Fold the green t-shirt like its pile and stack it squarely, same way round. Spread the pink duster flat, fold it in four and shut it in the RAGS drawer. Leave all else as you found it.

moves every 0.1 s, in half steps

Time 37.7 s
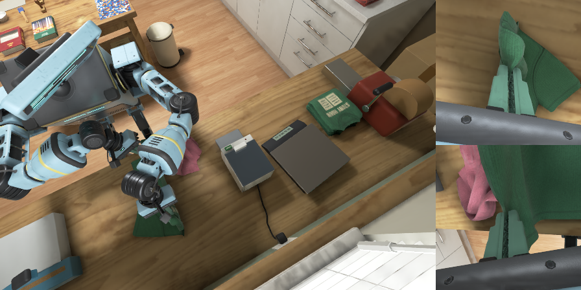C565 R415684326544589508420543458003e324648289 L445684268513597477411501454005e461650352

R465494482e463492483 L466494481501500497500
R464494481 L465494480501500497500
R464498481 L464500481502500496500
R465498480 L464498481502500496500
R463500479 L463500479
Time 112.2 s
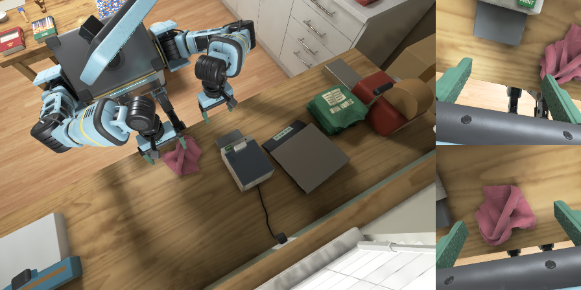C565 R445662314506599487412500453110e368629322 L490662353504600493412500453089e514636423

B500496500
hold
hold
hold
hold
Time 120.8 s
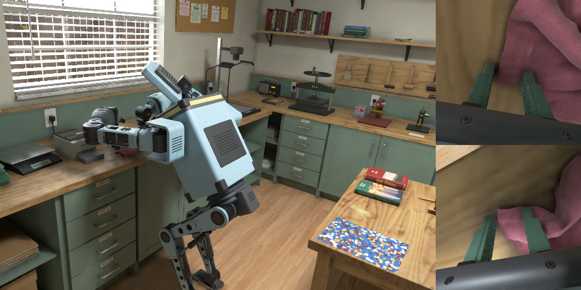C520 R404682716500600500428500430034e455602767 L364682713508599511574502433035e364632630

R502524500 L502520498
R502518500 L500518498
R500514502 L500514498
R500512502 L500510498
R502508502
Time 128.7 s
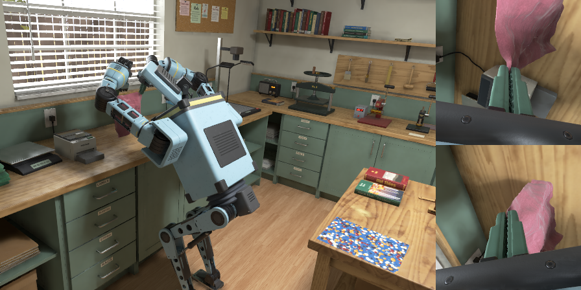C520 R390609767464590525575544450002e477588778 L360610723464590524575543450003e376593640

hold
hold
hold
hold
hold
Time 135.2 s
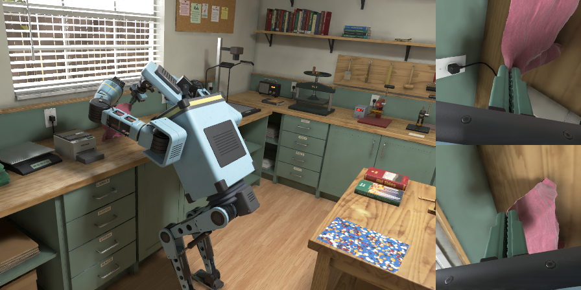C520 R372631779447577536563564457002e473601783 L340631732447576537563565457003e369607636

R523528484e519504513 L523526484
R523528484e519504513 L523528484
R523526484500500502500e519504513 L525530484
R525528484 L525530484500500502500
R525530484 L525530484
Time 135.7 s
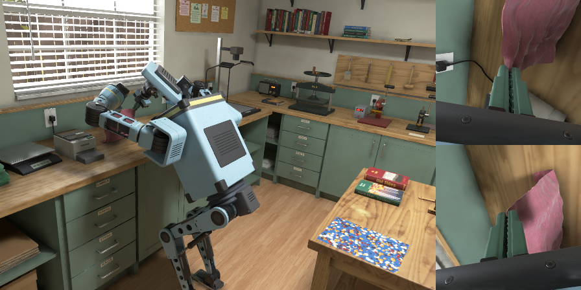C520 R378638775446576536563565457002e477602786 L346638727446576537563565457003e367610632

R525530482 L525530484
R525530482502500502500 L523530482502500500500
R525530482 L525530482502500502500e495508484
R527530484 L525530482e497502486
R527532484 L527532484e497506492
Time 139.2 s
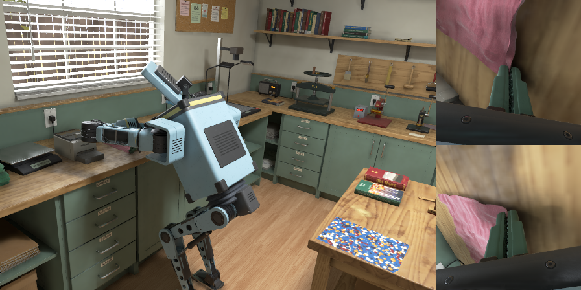C520 R421680746445575537562567458002e482619793 L389680698445574538561567458003e363630626

R500500500
R500500500500500500510 L500500500500500500508
R500500500500498498508 L500498498500500498500
R498500502498498496515 L500498498498500496517
R498500502496500494500 L500498500495500492500
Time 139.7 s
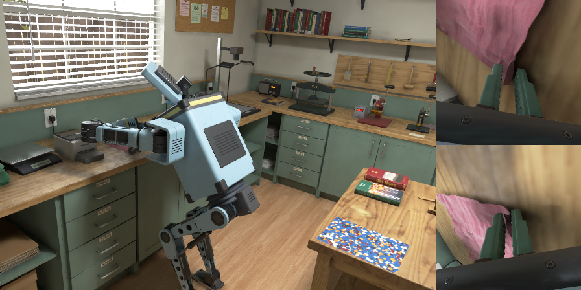C520 R421680746446576536563565458013e483619793 L389680698446575537562566458020e363630626

R500498502493500490515 L502500500493500489508
R500498500493500487500 L500500500491498487500
R502502498491500485500 L502502498489500485503e500490494
R500500500491500487500 L502502498491500487500
R500498500493500489500 L502502498493500489500
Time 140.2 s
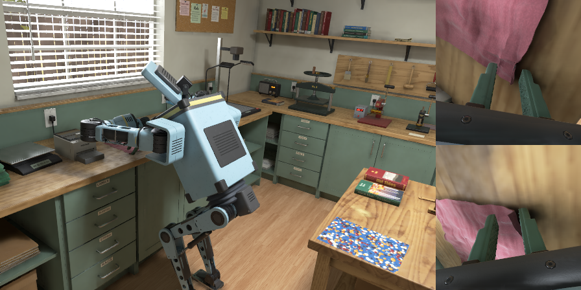C520 R421680746455584530570554453028e484617793 L389680698455584531570555453030e363628624

R500500500496500494500 L500500500495500492500
R500500500498500498503
hold
hold
hold
hold
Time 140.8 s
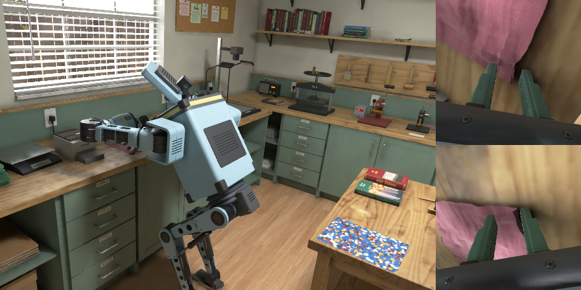C520 R421680746458586529571551452031e485617794 L389680698458586529571551452030e363628624

R504486498496500496500 L504486498496500496500
R506474496493500490500 L508474495493500490503
R506466496491500487500 L508464495491500487500
R504462498491500485503 L504462496489500487500
R498458502491500487500 L498458500491500487500
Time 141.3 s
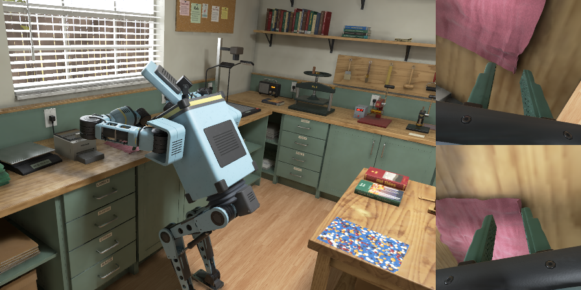C520 R422672745467592522576540449034e487613793 L390671697466591522576540449033e363623623

R492456507491500487500e508470495 L492456507491500487500
R485454511493500487500 L483454509491500489500
R477450518493500489500 L475450514491500489500
R472450522491500489500e500490498 L469452518491500487500e504474504
R468454525491500487500e489484491 L466454523493500487500
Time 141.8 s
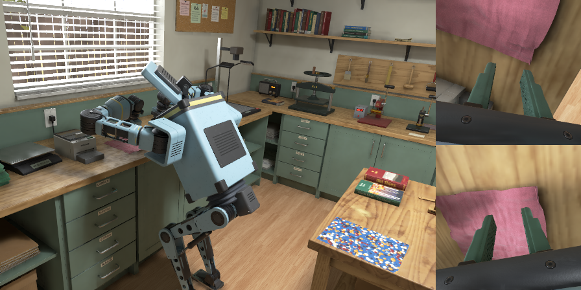C520 R417659750478596514580526446034e487607792 L384659701478597514580526446033e364617624

R466458525493500487500 L464456523493500489500
R466462525493500489500 L464462521491500489500
R466466523491500489500 L466466523491500489500
R466468525493500489500 L466468525493500489500
R466472525493500489500 L464472525493500489500
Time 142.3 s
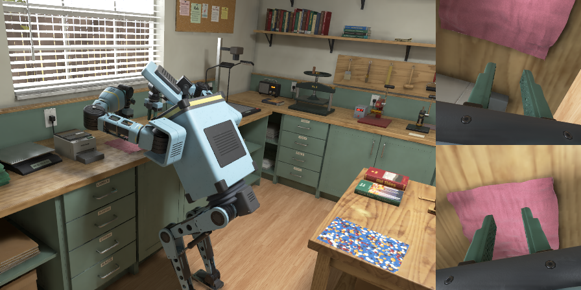C520 R408649756489599507582513445034e481604788 L375648707490599507582512444033e365613629

R464474525493500489500 L462476523493500490500
R462478525493500490500 L464478525493500490500
R464482523495500490500 L466482525493498490500e515478533
R468486521495500492500 L470484522493500492500e518466527
R471488518496500494500 L471486518496500494500
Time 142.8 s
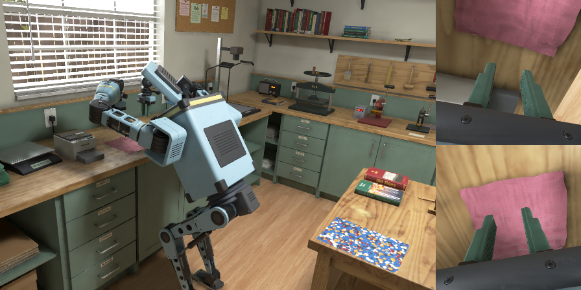C520 R398643762499600500583501445034e472603783 L365643713499600500583501444033e369608638

R485494511498500496500 L483494511
R494498502
hold
hold
R489508509 L489508509
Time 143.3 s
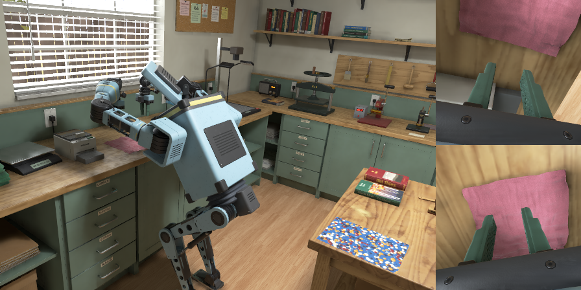C520 R396643763500600500583500445034e469603781 L364643715500600500583500444033e370607640

R475516518 L475516520
R468522523 L470524524
R468526525500502500500 L468526525
R468530525 L468530527
R468532525 L470534526
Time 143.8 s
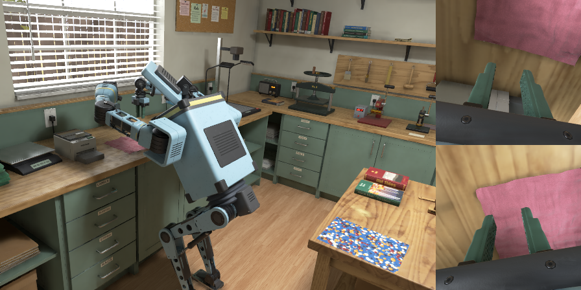C520 R388650770500600500583500444034e464607778 L355650721500600500583500444033e372611647

R468536523 L470538524
R470540522 L472540522
R473542520 L474542522
R477542518 L477544520
R479546514 L479546516
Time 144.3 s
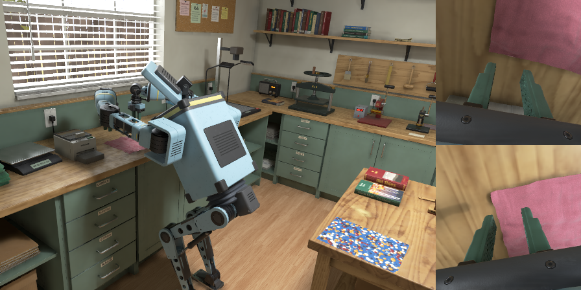C520 R381661775500600500583500444034e457613775 L348661727500600500583500444033e375617655

R481546512 L483546513
R485546511 L485546511e508518519
R489544511 L489544511e507518517
R490542507 L491540509e507518510
R492536505 L492536505
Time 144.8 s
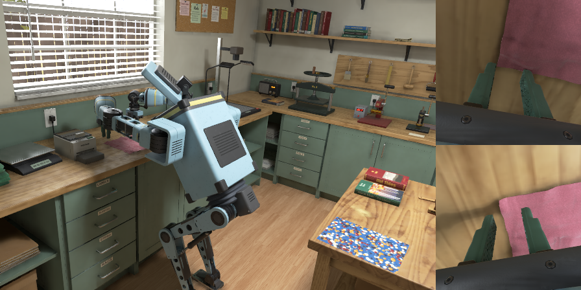C520 R377673778500600500583500444034e454620772 L345673730500600500583500444033e377623660

R496522502 L496522502
hold
hold
R500498500
R500500500 L500502500
R500512500 L500510500
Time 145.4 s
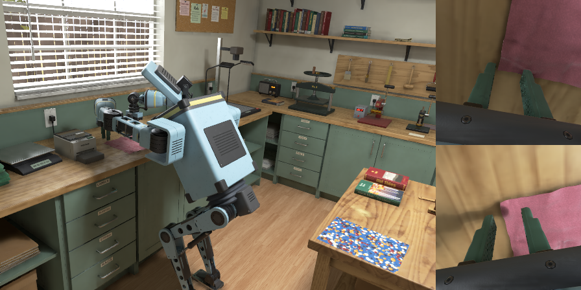C520 R377675778500600500583500444034e453621772 L344675730500600500583500444033e378624660

R502522500 L502522500
R504530500 L502530500
R502532500 L502530500
R502532500 L502528500
R502526500 L502526500500500498500
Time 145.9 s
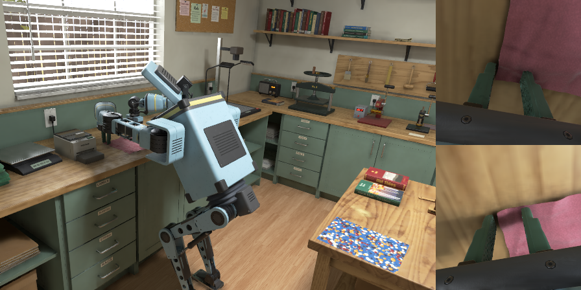C520 R377683778500600500583500444034e454625773 L345682730500600500583500444033e377628660

R502518500 L502518500
hold
L500512500500500500500
R500512500 L500510500
R500510500 L500508500
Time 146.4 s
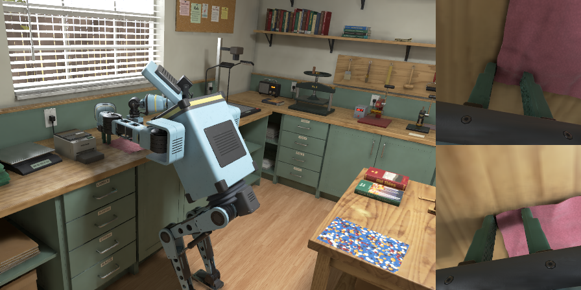C520 R377683778500600500583500444033e454626773 L345683730500600500583500444033e377629660

R500508500
hold
L500506500
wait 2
R502508500500500500496 L500506500500500500495
R504508498 L504506500
R504506498502500500493 L504506498500500500492
R504508498 L504506498
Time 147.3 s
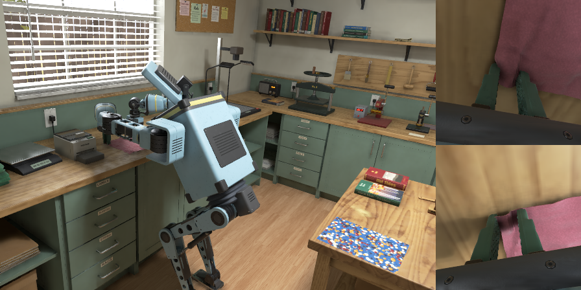C520 R378683777500600500583500444022e454625774 L346683730500600500583500444022e376629659

R504508498500500500496 L504508498500500500496
R506506498 L506506496
R504506498500500500494 L504506496500500500495
R506508496 L504508498
R504508498500500500497 L504508498500500500496
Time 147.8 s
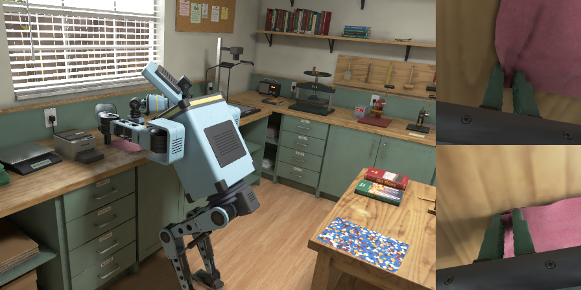C520 R379683777500600501583501444012e456625775 L347683729500600500583500444013e375629657

R506506498 L506506496
R504508498500500500495 L504506498
R504508498 L504508498
R504508498 L504506498
hold
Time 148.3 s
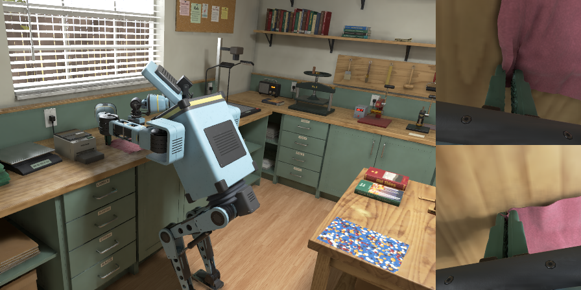C520 R380683776499600501583501444002e457625777 L348683728500600500583501444009e374629655

R502506500 L500508500
hold
hold
L500506500
R500508500
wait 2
R502498500500500500500 L502498500
R504488498500500502500 L504488498502500502500
R504478498502500504500 L504478498502500504500
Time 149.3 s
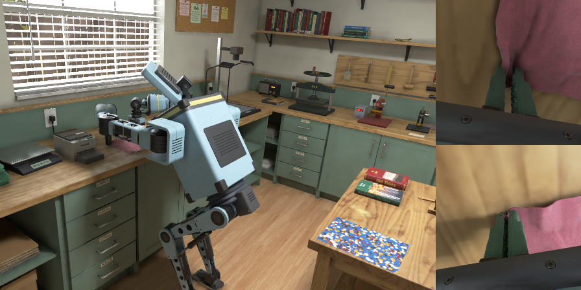C520 R381682776499600501583501444002e458624777 L348682728499600501583501444009e373628654

R504472496504498506500 L504472496502500506500
R508470495504500506500 L508470495504500506500
R510468493504500506500 L510470493507500508500
R511468491505500508500 L511468491505500508500
R513468489505500510500 L513468489505500508500
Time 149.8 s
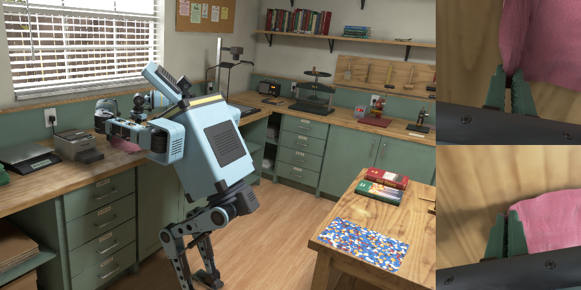C520 R383674774493600505583509444002e463619781 L351674726493600505583509444009e370624648

R515470489505500510500 L515470489507500508500
R517472489507500510500 L517472487507500510500
R519472486507500510500 L519474486507500510500
R523474484507500510500 L521474484507500510500e491476467
R525476484507500510500 L523476482507500510500e492478469
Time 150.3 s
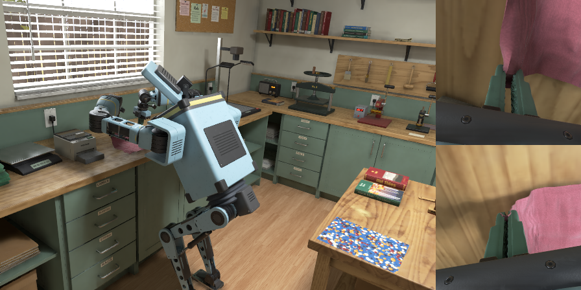C520 R388666770484598511581520445002e470614786 L355666723484598511581520445009e367619640

R525480482507500511500 L525480482507500511500
R525488482507500511500 L525488482507500510500
R523484482507500511500 L525484482507500510500
R525490482507500510500 L525490482507500510500
R523492482507500510500 L523492484507500510500
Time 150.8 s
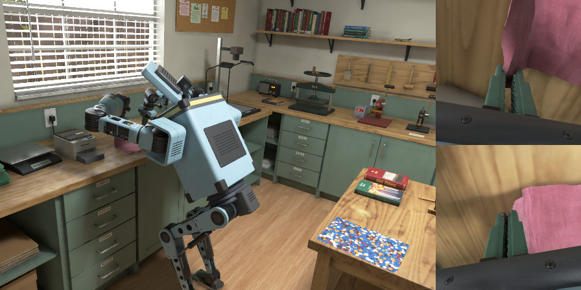C520 R395662765473595518578532447002e478612789 L362661718474595518579532447009e365617632

R523494484507500510500 L521494484507500510500
R521496484505500508500 L521496484505500510500
R519498486505500508500 L521498484505500508495
R517498487505500508500 L517498487504500506500
R511500491e508492501 L509500491502500504500
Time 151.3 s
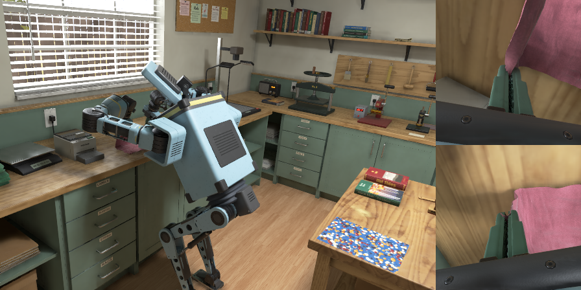C520 R400661761466591523575541449002e482611791 L368660714466591523576541449003e364616627

hold
L500500500
hold
hold
hold
hold
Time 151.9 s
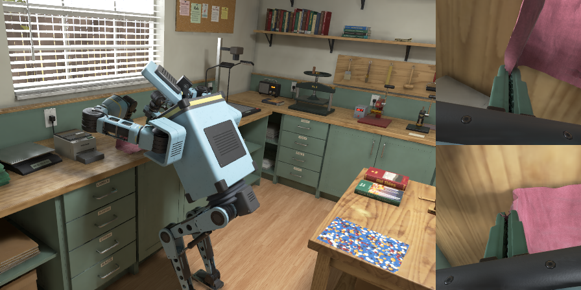C520 R401661761465591523575541449002e483610791 L368660713465591523576542449003e364616627

R508502495502500502500 L508504495502500502500
R515504489504500504500 L515506489502500504500
R519504486504500506500 L519506484502500506500e499494490
R519506484505500508500 L521508486505500508500
R521510484505500508500 L521510486505500508500
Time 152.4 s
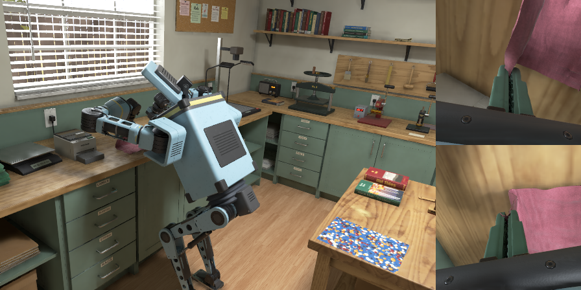C520 R405662758461588526573547451002e485610792 L373662710461588526573547451003e364615625

R521512484504498506500 L523512484504500506500
R523514484505498508500 L523512482505500508500
R523514482505500508500 L523514482505500508500
R523516482507500508500 L523518482505500508500
R521520484507500508500 L521520482505500508500
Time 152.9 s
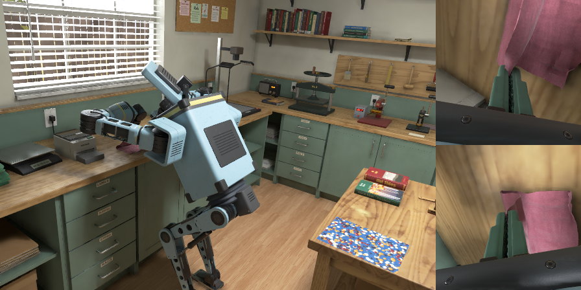C520 R411666753455584531570555454002e486612793 L379666705455584530570554453003e363617623

R521522484505500508500 L521522484505500508500
R521524484505500508500 L521524484505500508500
R519526486505500508500e496508500 L519526484505502508500
R517526487504500506500 L517524487504500506500e500506504
R517524487504500506500 L517524487504500506500e500508506
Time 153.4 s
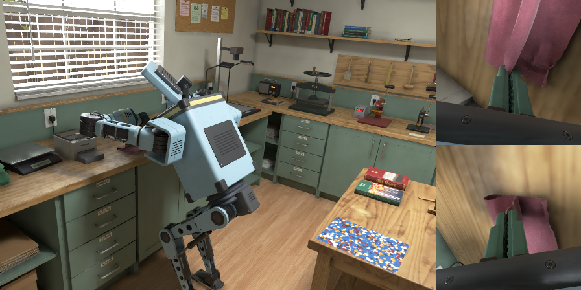C520 R416673749449579534566561456002e485614793 L384672702449579534566561456003e363620623

R517524489504500506500 L517524489504500506500
R515524489502500504500 L515524489502500506500
R513520491502500504500 L513520491502500506500
R511520493502500504500 L511520491502500504500
R510516493502500504500 L510516493502500502500
